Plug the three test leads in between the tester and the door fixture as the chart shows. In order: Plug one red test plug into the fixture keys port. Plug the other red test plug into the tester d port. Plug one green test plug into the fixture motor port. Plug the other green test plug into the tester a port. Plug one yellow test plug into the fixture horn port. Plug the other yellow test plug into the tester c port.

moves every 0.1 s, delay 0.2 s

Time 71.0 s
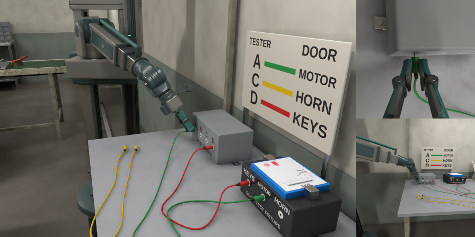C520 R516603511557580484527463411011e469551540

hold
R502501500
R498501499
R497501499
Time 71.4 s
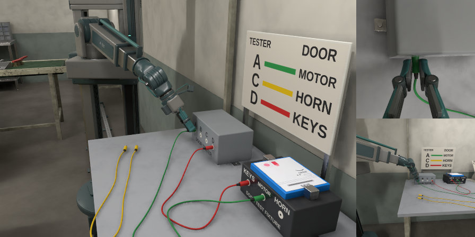C520 R517603512557581483527463411011e470550540

R498500499
hold
hold
R500500500 B500500500
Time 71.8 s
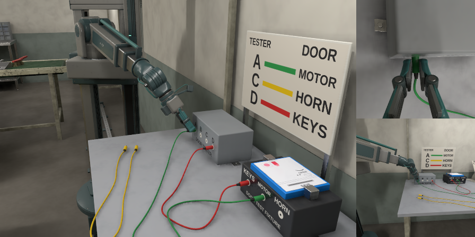C520 R517603512558580484527463411011e469551540

hold
hold
hold
R500500500500500500517
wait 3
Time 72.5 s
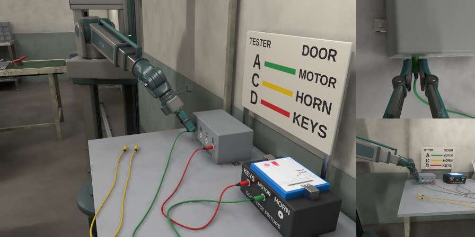C520 R517603511558580484527463411012e469551540

hold
hold
R497496501500499500500
R491487503500496500500
R483479503500492501500
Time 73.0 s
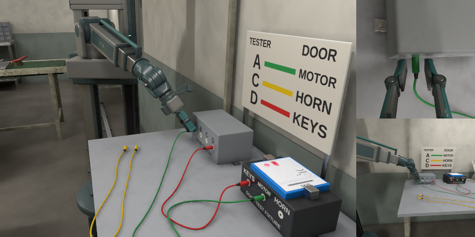C520 R517603511558580484527463411028e469551540

R475476499502487501500
R470480493504482502500
R468487488506479503500
R469493485506477504500
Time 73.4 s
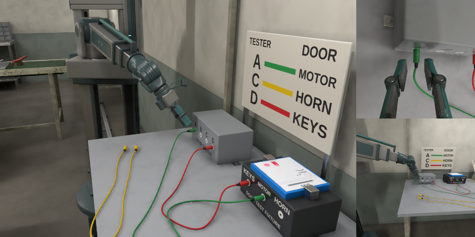C520 R511597512559581491537464414028e465546538

R470497484506477505500
R470499483506476505500
R470501483506476505500
R470502483505476506500
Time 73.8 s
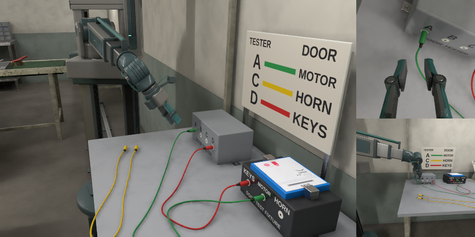C520 R500594508555583512559471425028e458542525

R471503483505476506500
R471504482504476507500
R471504482504476507500
R471505482503476507500
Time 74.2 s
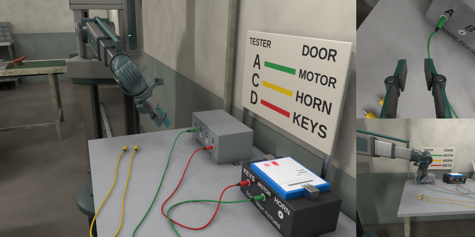C520 R490595502544585531579480443028e455542509

R471506482503476507500
R471507482502477507500
R471508482502477508500
R472509483501477508500
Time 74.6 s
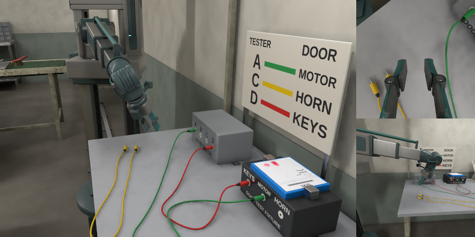C520 R480596496527586544593488467028e456543496

R474511485501478507500
R477512487500481506500
R483512492500486505500
R489510495500491504500
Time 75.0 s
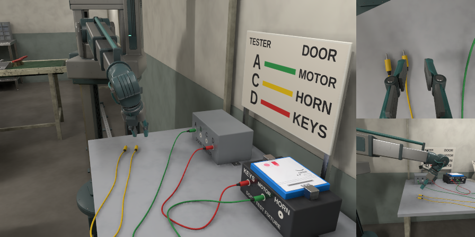C520 R470600491507586550600496492028e457546486

R495506499500495502500
R498503499
R499501500
hold
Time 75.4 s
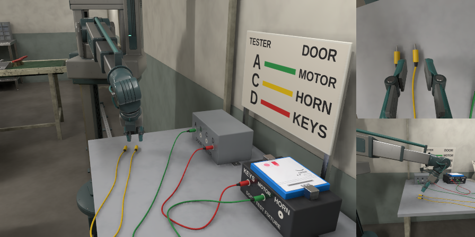C520 R466603489499587550600500503028e459549484

hold
R500508506
R500516512500501500500
R500524514
R500526510
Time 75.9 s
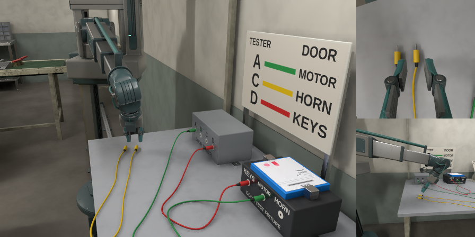C520 R466604490499587550600500503028e458549484

R500523505
R500518502
R500510500
hold
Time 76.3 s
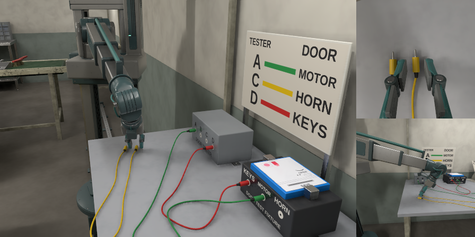C520 R466612493499587550600500502028e458556487

R499502500
R499501500500500500490
R499501500500500500490
R500501500500500500490
R500501500500500500473
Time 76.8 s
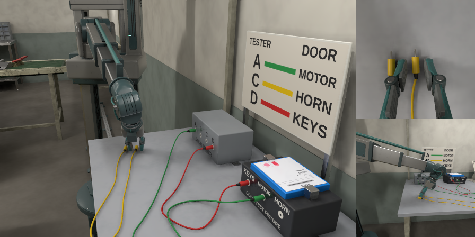C520 R466614493499587550600500502028e458558487

hold
hold
hold
hold
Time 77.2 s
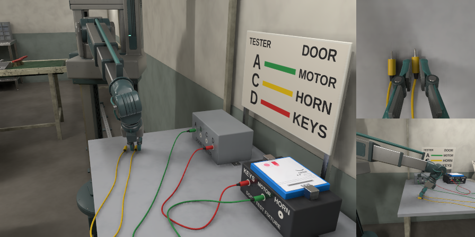C520 R466614493499587550600500502012e458558487

hold
hold
R500489500500503500500
R503478497500506500500
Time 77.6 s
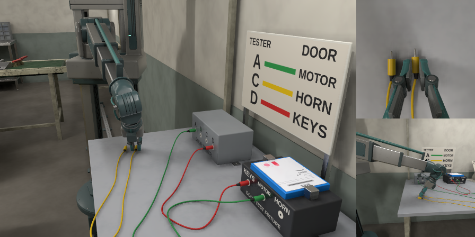C520 R466614493499587550600500502011e458558487

R511468485500510498500
R521466471500512496500
R530470457500513495500
R536474450500515494500
